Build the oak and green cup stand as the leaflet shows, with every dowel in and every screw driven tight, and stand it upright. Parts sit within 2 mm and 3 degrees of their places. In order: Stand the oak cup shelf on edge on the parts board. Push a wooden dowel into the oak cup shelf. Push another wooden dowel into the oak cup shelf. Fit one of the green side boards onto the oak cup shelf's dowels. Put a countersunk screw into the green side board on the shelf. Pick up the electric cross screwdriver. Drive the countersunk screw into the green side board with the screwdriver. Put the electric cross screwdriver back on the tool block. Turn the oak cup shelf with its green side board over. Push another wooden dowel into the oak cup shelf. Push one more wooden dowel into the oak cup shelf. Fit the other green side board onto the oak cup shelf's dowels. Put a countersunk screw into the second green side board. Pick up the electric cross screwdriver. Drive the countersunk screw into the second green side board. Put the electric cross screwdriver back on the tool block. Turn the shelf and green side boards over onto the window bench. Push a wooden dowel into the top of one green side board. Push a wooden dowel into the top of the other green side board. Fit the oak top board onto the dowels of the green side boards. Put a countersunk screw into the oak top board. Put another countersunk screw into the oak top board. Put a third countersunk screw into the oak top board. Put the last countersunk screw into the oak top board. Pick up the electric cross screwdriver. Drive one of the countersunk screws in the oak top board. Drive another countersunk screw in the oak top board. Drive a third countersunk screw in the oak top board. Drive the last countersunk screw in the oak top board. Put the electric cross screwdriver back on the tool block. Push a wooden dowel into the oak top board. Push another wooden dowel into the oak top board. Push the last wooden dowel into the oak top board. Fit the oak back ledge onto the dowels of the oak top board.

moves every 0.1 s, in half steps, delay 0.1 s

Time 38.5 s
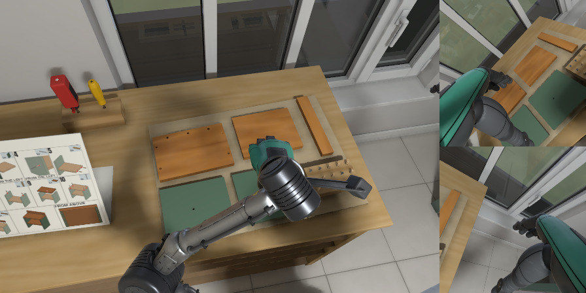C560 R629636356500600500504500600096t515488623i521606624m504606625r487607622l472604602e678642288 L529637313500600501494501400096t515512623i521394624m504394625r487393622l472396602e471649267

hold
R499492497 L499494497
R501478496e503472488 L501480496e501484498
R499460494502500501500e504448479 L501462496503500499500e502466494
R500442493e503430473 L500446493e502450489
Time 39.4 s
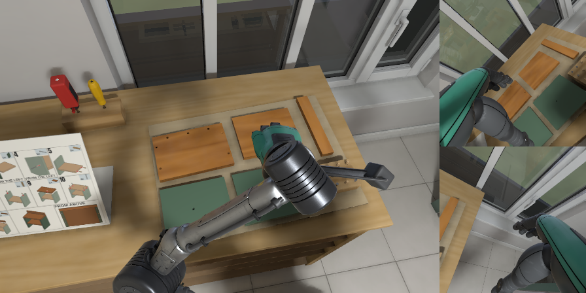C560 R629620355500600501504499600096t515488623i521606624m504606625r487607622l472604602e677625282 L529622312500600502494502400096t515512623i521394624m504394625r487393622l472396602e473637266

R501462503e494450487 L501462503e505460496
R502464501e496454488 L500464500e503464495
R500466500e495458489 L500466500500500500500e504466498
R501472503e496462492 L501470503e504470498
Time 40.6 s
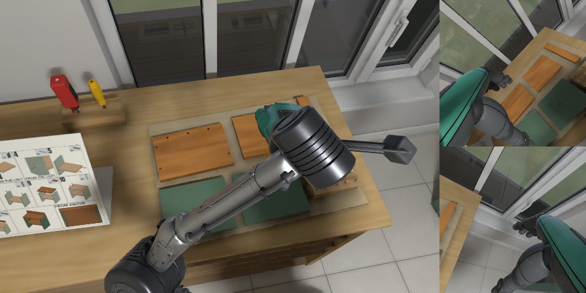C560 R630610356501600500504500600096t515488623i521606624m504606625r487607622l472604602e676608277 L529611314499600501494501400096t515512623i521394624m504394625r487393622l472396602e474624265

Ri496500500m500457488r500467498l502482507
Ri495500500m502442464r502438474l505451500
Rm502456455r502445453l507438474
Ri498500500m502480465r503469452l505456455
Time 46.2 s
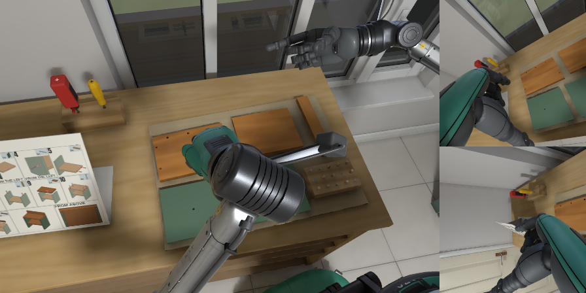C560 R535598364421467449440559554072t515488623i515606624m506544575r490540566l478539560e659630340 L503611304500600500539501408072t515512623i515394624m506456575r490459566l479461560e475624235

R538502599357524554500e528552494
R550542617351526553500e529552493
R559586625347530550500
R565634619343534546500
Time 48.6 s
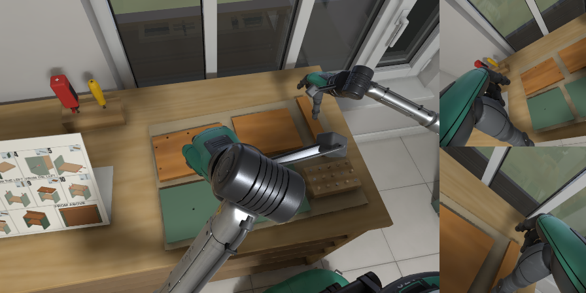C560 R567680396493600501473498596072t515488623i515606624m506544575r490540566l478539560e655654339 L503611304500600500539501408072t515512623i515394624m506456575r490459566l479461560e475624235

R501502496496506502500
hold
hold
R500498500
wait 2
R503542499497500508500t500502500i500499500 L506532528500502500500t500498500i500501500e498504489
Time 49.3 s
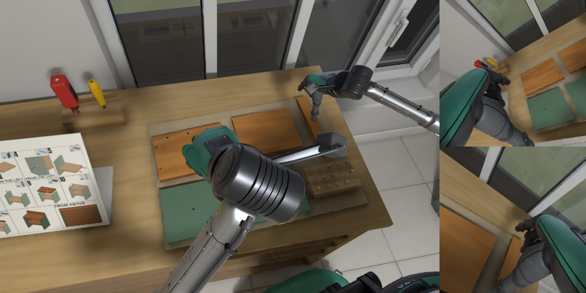C560 R567681395491600498477500597072t515488623i515606624m506544575r490540566l478539560e654654339 L503611304500600500539501408072t515512623i515394624m506456575r490459566l479461560e475624235

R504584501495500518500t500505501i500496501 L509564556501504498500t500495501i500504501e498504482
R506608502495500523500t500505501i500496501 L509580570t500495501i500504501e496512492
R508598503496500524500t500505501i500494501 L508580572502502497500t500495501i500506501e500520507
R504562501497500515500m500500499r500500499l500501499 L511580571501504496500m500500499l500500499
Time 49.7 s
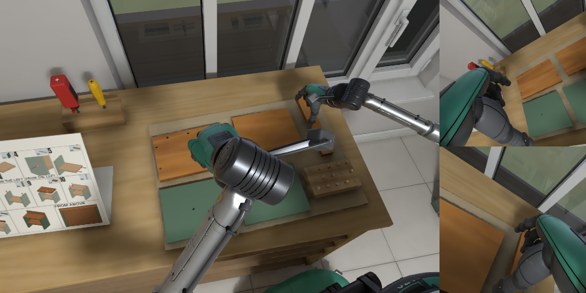C560 R567695395481598495477500597066t515492624i515602625m506544575r490540566l478539560e659661336 L504621313500600501537501407066t515508624i516398625m506456575r490459566l479461560e475625234

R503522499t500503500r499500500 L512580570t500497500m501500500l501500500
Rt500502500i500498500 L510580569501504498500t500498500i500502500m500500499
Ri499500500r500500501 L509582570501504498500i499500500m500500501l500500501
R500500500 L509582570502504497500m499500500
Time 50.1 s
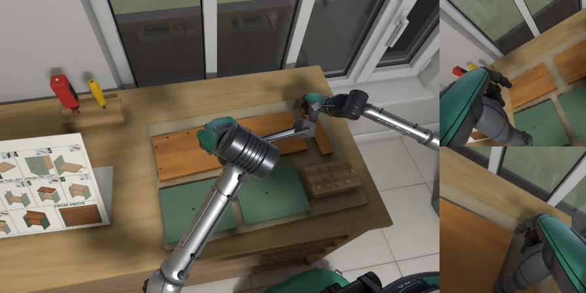C560 R568702395475597494477500597059t515496624i516597625m506544574r490540566l478539559e661665334 L507638327502600500535500406060t515504624i516403625m506456574r490459566l479461559e475631239

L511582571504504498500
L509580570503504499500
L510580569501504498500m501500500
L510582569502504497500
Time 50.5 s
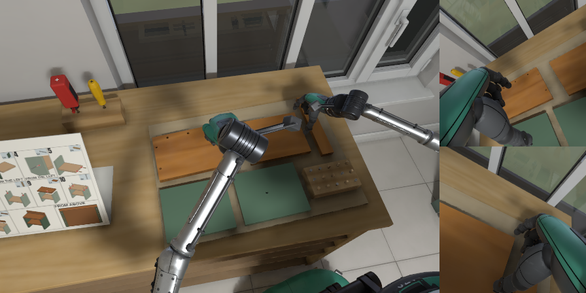C560 R568703395475597494477500597059t515496624i515598625m506544574r490540566l478540559e661665334 L509653340504600501532500405060t515504624i515402625m506456574r490459566l479461560e477637247

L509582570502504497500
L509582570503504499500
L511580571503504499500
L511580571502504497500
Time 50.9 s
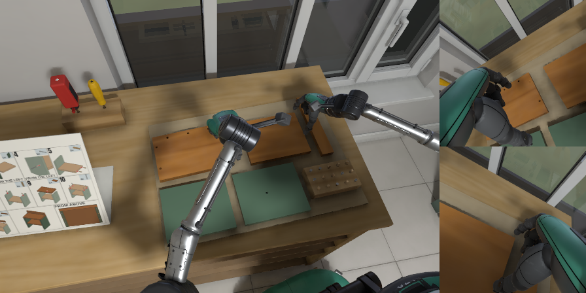C560 R568703395475597494477500597059t515496624i515598625m506544574r490540566l478540559e661665334 L511672356506600501528499404060t515504624i515402625m507456574r490459566l479461560e481644256

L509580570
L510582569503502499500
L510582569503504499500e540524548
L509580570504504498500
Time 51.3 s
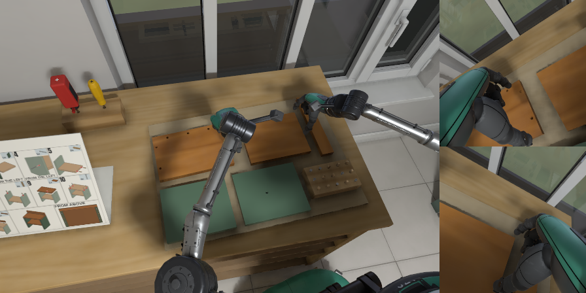C560 R568703395475597494477500597059t515496624i515598625m506544574r490540566l478540559e661665334 L513688371507600501526499403060t515504624i515402625m507456574r490459566l479461560e488650266

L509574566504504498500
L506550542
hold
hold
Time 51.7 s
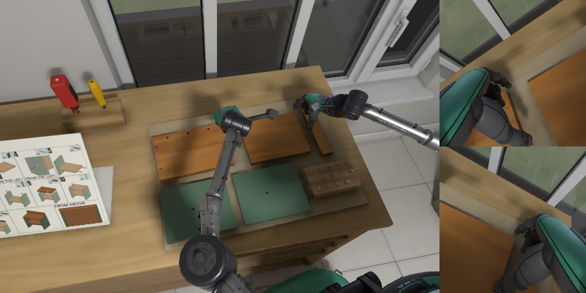C560 R568703395475597494477500597059t515496624i515598625m506544574r490540566l478540559e661665334 L515702383509600501523499403060t515504624i515402625m507456574r490459566l479461560e497654275

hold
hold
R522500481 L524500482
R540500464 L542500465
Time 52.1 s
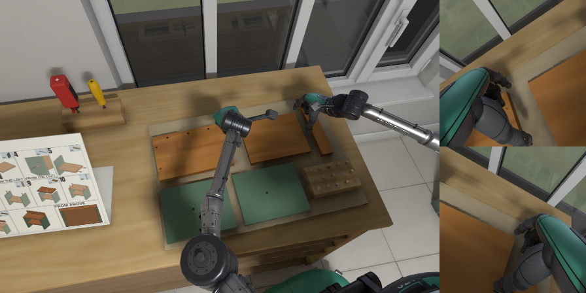C560 R568702395475597494477500597059t515496624i515598625m506544574r490540566l478540559e661665334 L515703384509600502523500403060t515504624i515402625m507456574r490459566l479461560e497655275

R534500470 L534498470
L513498487
hold
R499500502
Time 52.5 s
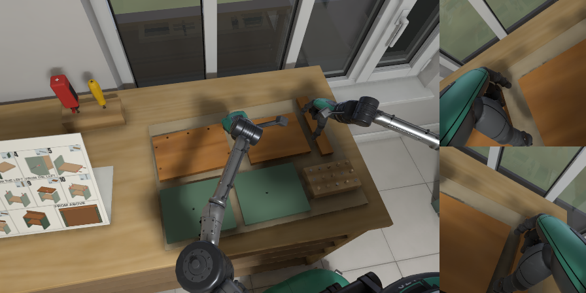C560 R573702390475597494477500597059t515496624i515598625m506544574r490540566l478540559e669666332 L521702379508600503523501403060t515504624i515402625m507456574r490459566l479461560e495656272

hold
hold
L501496498
R502496501 L501496498
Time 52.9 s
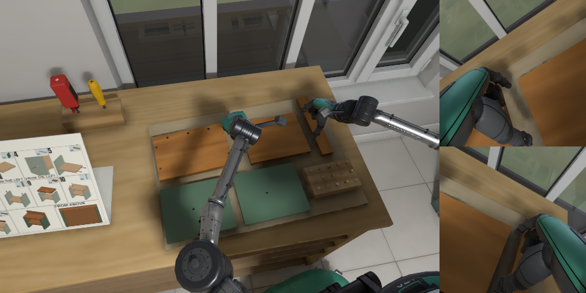C560 R573703391475597494477500597059t515496624i515598625m506544574r490540566l478540559e669666332 L520703379509600502523500403060t515504624i515402625m507456574r490459566l479461560e495656272

hold
hold
hold
R501516498 L505516496
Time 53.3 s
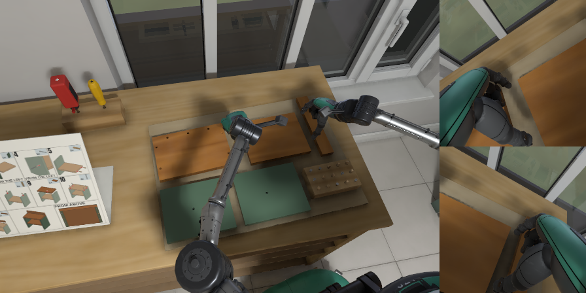C560 R573702391475597494477500597059t515496624i515598625m506544574r490540566l478540559e669665332 L521703379509600502523500403060t515504624i515402625m507456574r490459566l479461560e495656272

R502532497 L508534496
R501540496 L507544497
R500536500 L503538499
R500530500 L501530498
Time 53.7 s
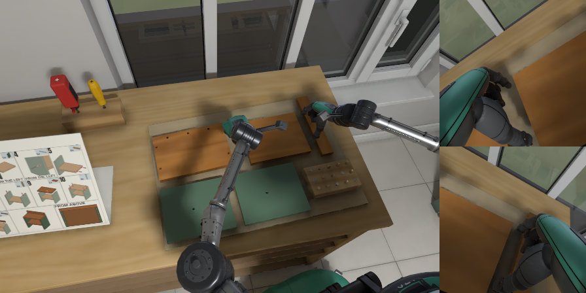C560 R574707390475597494477500597059t515496624i515598625m506544574r490540566l478540559e669667331 L522708378509600502523500403060t515504624i515402625m507456574r490459566l479461560e495658271

R498522499 L500520500
R492512497 L506512502
R486504496e491498503 L515506503e504496508
R482498495e488496507 L519500503
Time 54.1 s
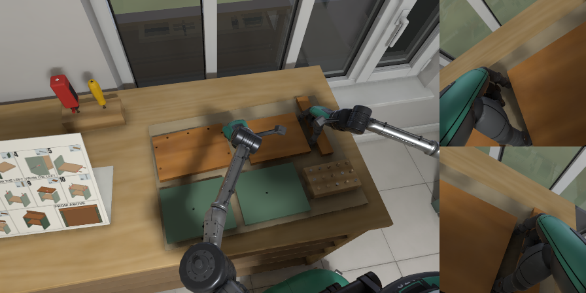C560 R573712390475597494477500597059t515496624i515598625m506544574r490540566l478540559e668669330 L522713378509600502523500403060t514504624i515402625m507456574r490459566l479461560e496660272

R480498494 L521498504
Ri502500500 L521500504500500500500t505500501i502500501
R486498496t507500500 L518498502t507500501i503501501
R489490495t508499501 L516490501t509500501
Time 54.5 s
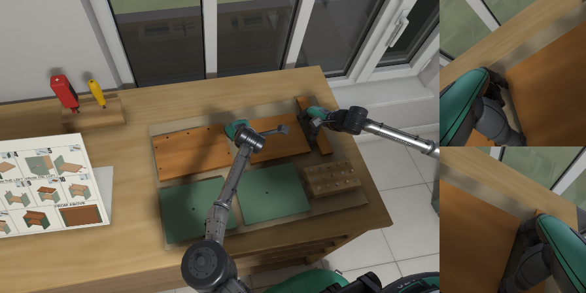C560 R571712390476597494478500597058t509497624i512597625m506544574r490540566l478540559e666669331 L524713379508600502524500403059t508504624i511403625m507456574r490459566l479461560e497660273

R489480495t509498501 L515480503i504500501
R489470495t510498501 L515470503t507500501m500500499l500500499
R488466492t511498500 L515466503r500500499
R488474492t513497500i505502501 L516476501m500500498l500500498
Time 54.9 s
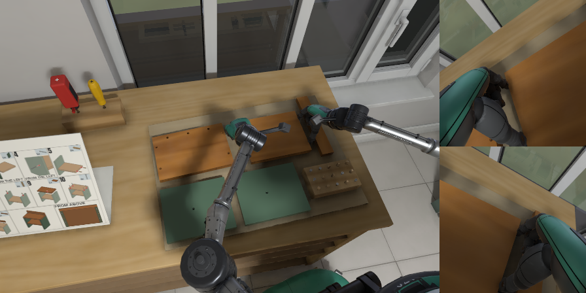C560 R571710390476597494478500598057t509498624i512596625m506544574r490540566l478540559e666668331 L524711379508600502524500403059t508503624i511402625m507456574r490459566l479461560e497659273

Rt513497500 L516486501
Rt514497500
Rt515497500i506503500
R487490494t515497500i506504500 L518494502
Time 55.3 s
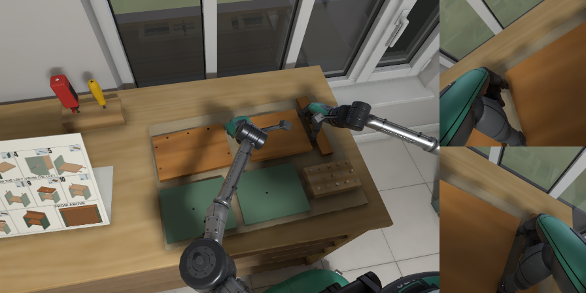C560 R571708390476597494478500597057t511497624i512596626m506544574r490540566l478540559e666667332 L524708379507600502524500403059t507503624i511402625m507456572r490459565l478461558e496658273

R494478494502498494500t516497500i507505500 L525494502502502489500
R502464494504498486500i507505499 L534494503506502480500
R504456493505498482500t510498500i504504500 L538496504508504477500
R504458493505498482500t504499500i501502499r500500499 L541496503508504477500
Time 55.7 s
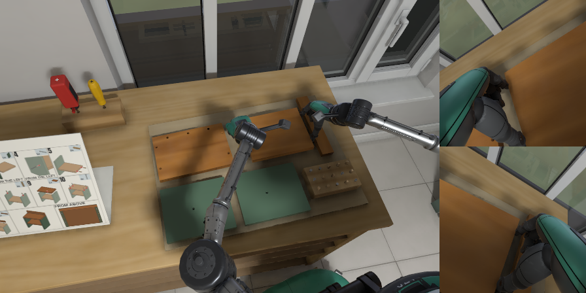C560 R573705390482598496478500597057t513498625i515596627m506544574r490540566l478540559e666666333 L525708379513599503525499403059t506503624i511401625m507456572r490459565l478461558e496659272

R503458492505498482500t502499500i500502499m500500499r500500498l501500499 L543494504506502476500
R504460493504498479500t503499500 L543494504506502476500
R504460493504498479500t505499500 L540494505508502477500
R504462493504498479500 L541494503508504477500
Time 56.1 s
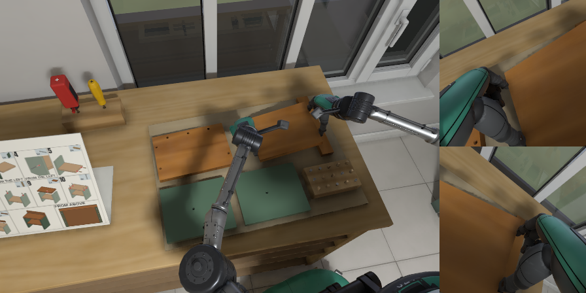C560 R577697391497600499478500597056t509499624i511597625m506544573r490540565l479540559e664661335 L531709380528596507525499403059t507503624i511401625m507456572r490459565l478461558e496662271

R504464493504498479500 L540492505508504474500
R504464493504498479500 L542492506508502474500
R504466493504498479500e481472511 L543492504508502477500
R504468493503498481500 L543492504507502478500
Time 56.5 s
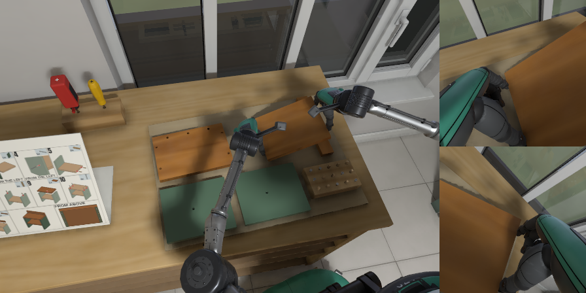C560 R581690391512599503478500598056t508499624i511597625m506544573r490540565l479540558e661657337 L537710380543590510524499403059t507503624i511402625m507456572r490459565l478461558e497666269

R502478494504498483500 L537492505508502481500
R497490493503498488500 L531498504505502484500
R494506494 L522502503e505504503
R490512493499496497500 L517506504503502495500e505500503
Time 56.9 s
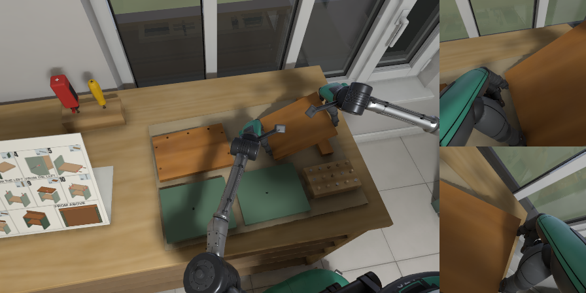C560 R583685391524597506478499598056t508499624i511597625m506544573r490540565l479540558e658653339 L542711381554583513524499403059t507503624i511402625m507456572r490459565l478461558e498669268

R479498491502496487500 L512502503503502499500
R466472490504498476500 L511496502501502503500
R457458486 L507492500500502507500
R452454485502498494500 L506492499500502512500
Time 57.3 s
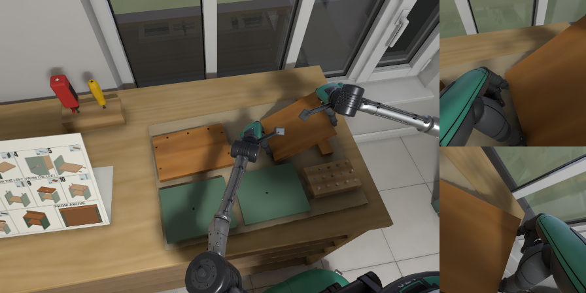C560 R581684390534594508478500597056t509499624i511597625m506544573r490540565l479540558e652651339 L543714381554584512524499403059t508503624i511402625m507456572r490459565l478461558e499669268

R452458485 L507492500497502519500
R451460484 L509490501496502528500
R449464486 L508488503495502530500
R448468485 L505488503496502528500
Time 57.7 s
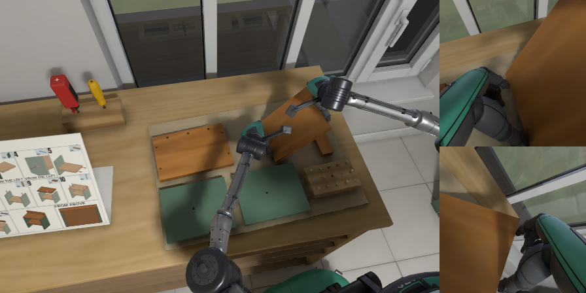C560 R573674388536593509478499597056t509499624i512597625m506544573r490540565l479540558e643647340 L542714380542590509524499403059t511503625i512402626m507456572r490459565l478461558e499667271

R445470485498498506500 L505490503497500519500r500500499
R444474487497498512500i503500500m500500499 L500488500500500512500
R447480487496500514500 L482478495i502500500
R451486487496500514500 L457466489499502502500
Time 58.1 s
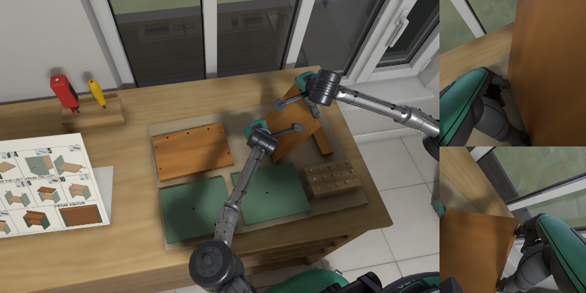C560 R562667385533594508477500597057t510498624i512597625m506544573r490540565l479540558e633643339 L541713380528596507524500403059t512503625i513402626m507456572r490459564l478461558e500664274

R446490488496498514500i502499501e468490494 L424456484
R439492487497498515500e465490491 L409452478
R444498487497500512500e466494490 L417456481
R454504489495500511500 L437462487
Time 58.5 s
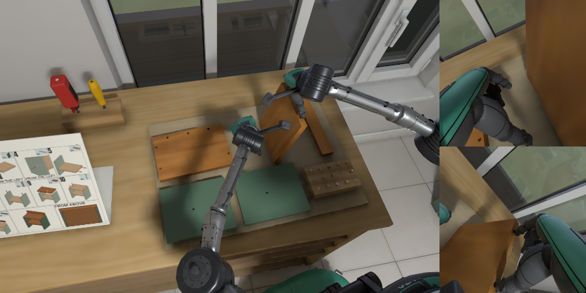C560 R551663382524597506477499597058t511497624i513597626m506544572r490540565l479540558e626641338 L528705377527596506523500403059t515504625i515403626m507456572r490459564l478461558e494660268

R467506492496500509500 L458472491
R476508496t503500500 L468478494
R487510498498500503500 L482490498500500500500
L493498500
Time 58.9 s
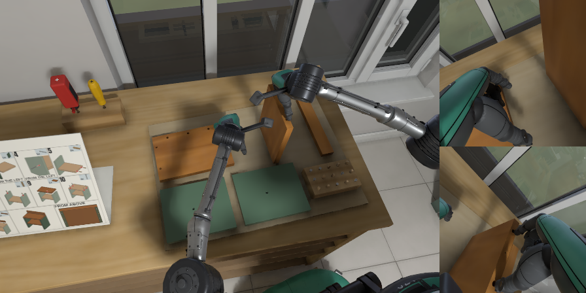C560 R543663380518598505476500597058t513497624i514597626m506544572r490540565l479540558e621640336 L518698374527596506523500403059t515504625i515403626m507456572r490459564l478461558e489657264

hold
hold
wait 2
L498504503
hold
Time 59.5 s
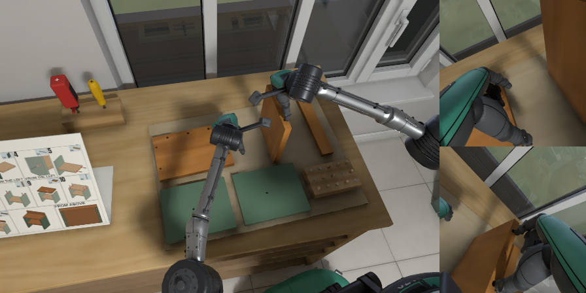C560 R542663380517599504476500597058t513497624i514597626m506544572r490540565l479540558e620640336 L517698374527596506523500403059t515504625i515403626m507456572r490459564l478461558e489657264

L499502502
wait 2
R501508503
R503506502
R503500502
R502496501
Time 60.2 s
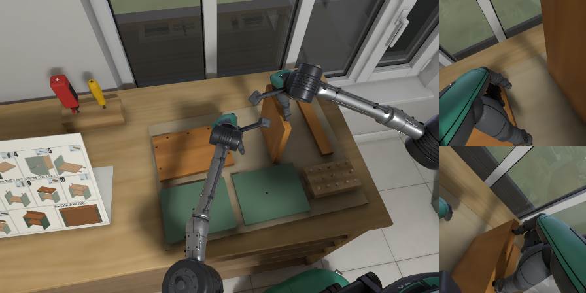C560 R542663380517598505476500597058t513497624i514597626m506544572r490540565l479540558e620640336 L517698374527596506523500403059t515504625i515403626m507456572r490459564l478461558e489657264

R500492500
R502482501t501499500i501501499m500500502r500500501l500500501
R511454502t500499500
R518432502
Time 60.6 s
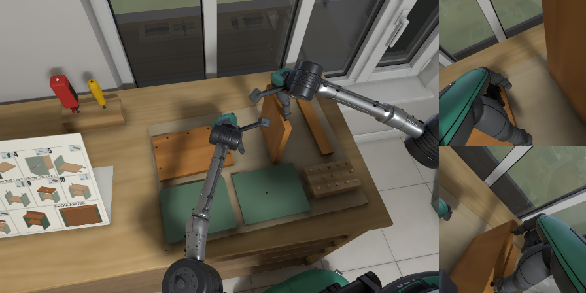C560 R543661380517598504477500597058t515497624i515596626m506544572r490540565l479540558e620639336 L517698375527596506523500403059t515504625i515403626m507456572r490459564l478461558e489657264

R515446503r500500501
hold
R500498500
hold
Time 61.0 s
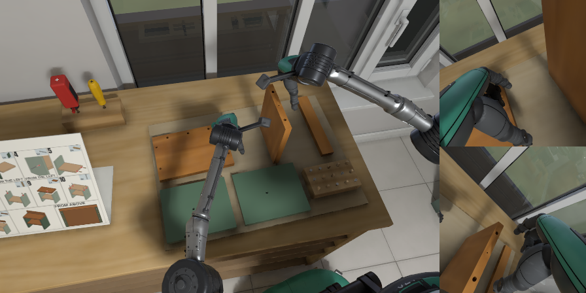C560 R545651381517598504477500597059t515496624i515598625m506544574r490540566l479540559e621635336 L517698375527596506523500403059t515504625i515403626m507456572r490459564l478461558e489657264

hold
hold
hold
R500500500
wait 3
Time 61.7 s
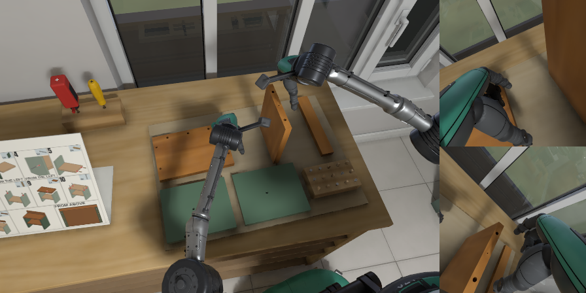C560 R545652381517598504477500597059t515496624i515598625m506544574r490540566l479540559e620635336 L517698375527596506523500403059t515504625i515403626m507456572r490459564l478461558e489657264

Rm500500501
Rt500498500i502501500m500500511
Rt500495500i505505500m499511533
Rt500494500i506507500m499541547
Rt500494499i506504500m500555538
Ri504503499m501544517
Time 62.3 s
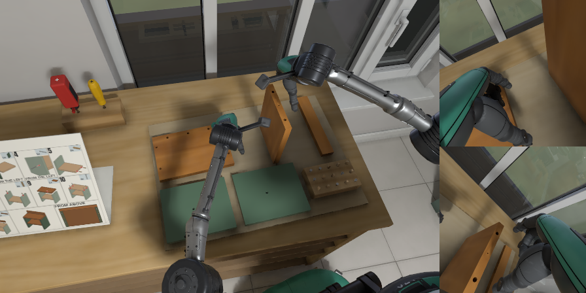C560 R545652381517598504477500597072t515491624i520603625m505555608r490540566l479540559e620635336 L517698375527596506523500403059t515504625i515403626m507456572r490459564l478461558e489657264

hold
Ri501503499m501512499
Rm501509500
R512508486501496503500t500505501i500496500m500493500e528502511 L497496493506508506500t500498499i500503499m500500502r500500502l501500502e490494486
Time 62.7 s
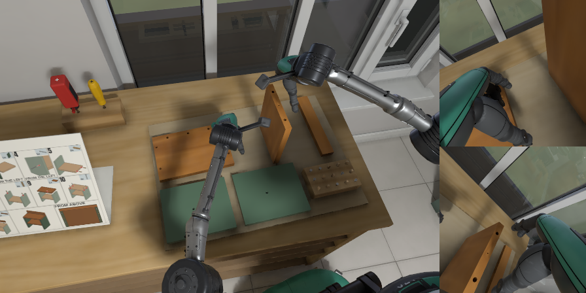C560 R545652381517598504477500597096t515488623i523602625m506598625r490540566l479540559e620635336 L517698375527596506523500403059t515504625i515403626m507456572r490459564l478461558e489657264

R535528461499486504500t500510501i500489500m500488500e573518524 L489492483518520517500t500492499i500508499
R557542442497476505500t500515501i500489500e598538526 L486486474527528525500t500491499i500510499
R564548435494474506500t500513500i500494499m500490500e601550518 L490486472528532526500t500496500i500501500
R561548432494474506500t500512500i500493499m500488500 L496486473528532526500t500498500i500502500m500500499r500500499l500500499
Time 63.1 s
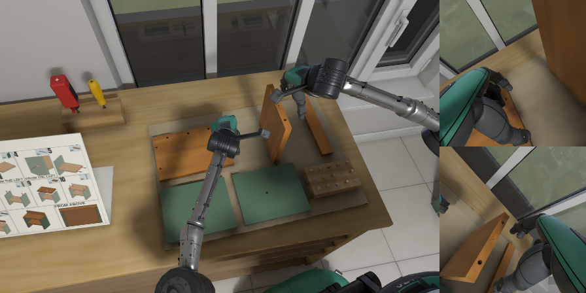C560 R551657374514599505468500595080t515498624i523593626m506593625r490540566l479540559e632639340 L514697372518597514511512401048t515497624i515411625m507456574r490459566l479461560e485657258

R556554434494474506500t500513500i500489500m500488500 L504490476528532526500t500497500i500504500m499500500r499500500l499500500
R549554436494476506500t500513500i500489500m500488500 L511488479530532527500t500498500i500502500l500500499
R544558436494476506500t500511500i500488500m500488500 L518488480530532527500t500498500i500501500m500500499r500500499
R538562434495476504500t500509500i500488500m500488500 L520488480528532526500t500498500i500502500m500500501r500500501l501500500
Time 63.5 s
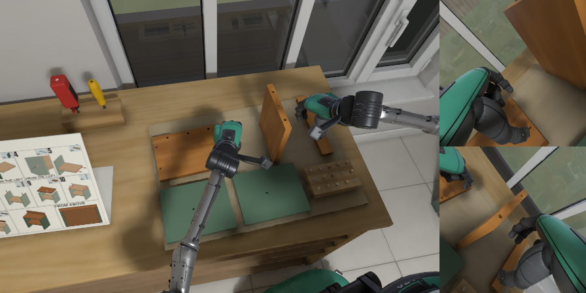C560 R562667361508600504451500587052t515514624i523582625m506579625r490540566l479540559e651649340 L514694368504595532484532407044t515494624i515414625m506456574r490460566l478461559e481657249

R533566435495476504500t500509500i500488500m500488500 L522488481528534526500t500499500m501500500r501500500
R527570437495476504500t500509500i500488500m500495500 L519490482528534526500t500499500
R525572437494478506500t500509500i500494500m500495500 L519490482528532526500t500498500
R523574436496478507500t500504500i500495500 L519490482528532526500r499500500e488476478
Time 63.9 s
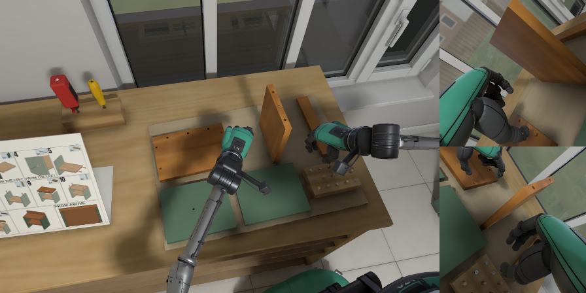C560 R569681348504600503437501578026t515525624i523568626m506565626r490540566l479540559e665658336 L518691364497586551455545423042t515492624i515415625m507456574r491460566l479461559e479656242

R523574436497478505500i500499500m500499500 L521490483528532526500m499500500e487464484
R518556450497482505500i500497500m500499500r500500499 L518490483525528521500e488456492
R509528475496490502500t500502500i500499500r499500500 L516494487519522515500
Rt500501500i500499500m500498500r500500499 L513494492516518513500e492430512
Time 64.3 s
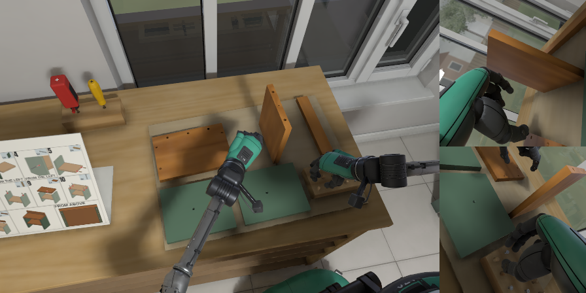C560 R574695335500600501426500567019t515529624i523563626m506563626r490540566l479540559e676663330 L523689361495573568432548445040t515491624i515416625m506456574r490460566l479461559e476650238

Rt500502500m500499500r500500501 L506496494514514512500e496420521
Rr500500501 L504492493515516514500
Rr500500501 L513494487518522519500
R501498498 L518492483525528524500
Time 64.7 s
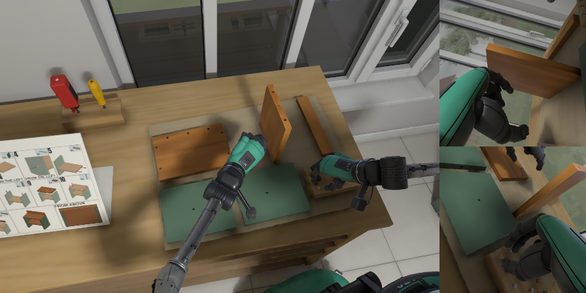C560 R574696335500600500425500566016t515531625i523562626m506562626r490540566l479540559e677663330 L524687360497564577421546459040t515491624i515416625m506456574r490460566l479461559e475636241

Rr500500499 L519492482528532526500
L519492482527534528500
L520492484527532528500
L523490487528532526500e501498503
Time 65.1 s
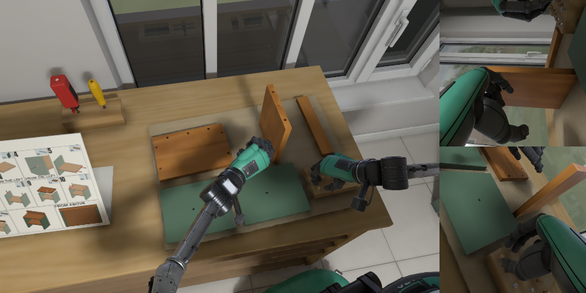C560 R574696335500600500425500566016t515531625i523562626m506562626r490540566l479540559e677663330 L528685356506548588407535486040t515491624i515416625m506456574r490460566l479461559e476630242

L531490489528532526500e502508508
L539490492527532528500e502506511
L547490497527528528500e506502520
L550494504525522524500e509500527
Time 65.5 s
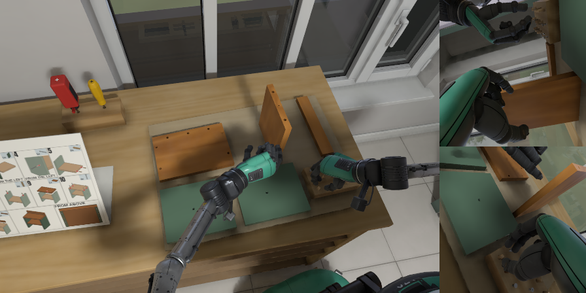C560 R574696335500600500425500566016t515531625i523562626m506562626r490540566l479540559e677663330 L535682354519531593402517514040t515491624i515416625m506456574r490460566l479461559e476630244

L547498519518510517500
L539504535510494511500
L533510548504478505500
L526512548501474503500
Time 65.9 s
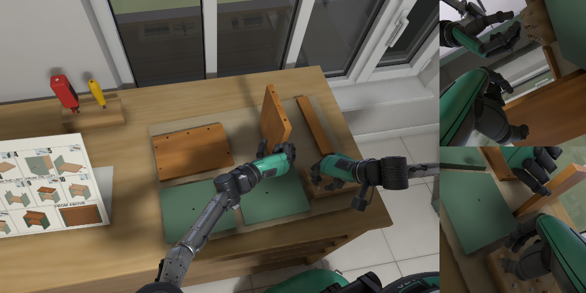C560 R574696335500600500425500566016t515531625i523562626m506562626r490540566l479540559e677663330 L545682358523521595403501523040t515491624i515416625m506456574r490460566l479461559e478632250

L513510528500482500500
L502502508500492500500
hold
hold
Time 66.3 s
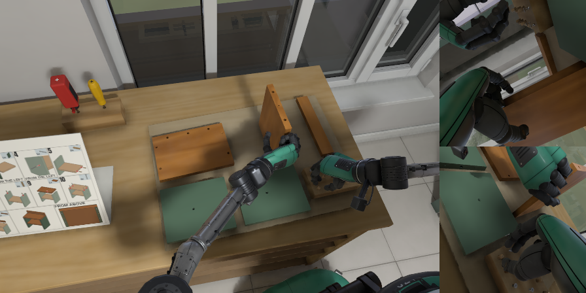C560 R574696335500600500425500566016t515531625i523562626m506562626r490540566l479540559e677663330 L548683365510521597401500510040t515491624i515416625m506456574r490460566l479461559e479641253

L500500500
hold
R501500503
hold
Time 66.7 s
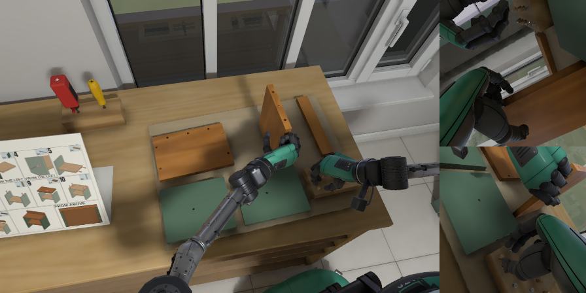C560 R574696335500600500425500566016t515531625i523562626m506562626r490540566l479540559e677663330 L548683365510521597401500510040t515491624i515416625m506456574r490460566l479461559e479641253

R500500500
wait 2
R500518500 L502504494t500499500i500501500
R501534498 L500506488t500494500i500507500
R501538498 Lt500488500i500512500
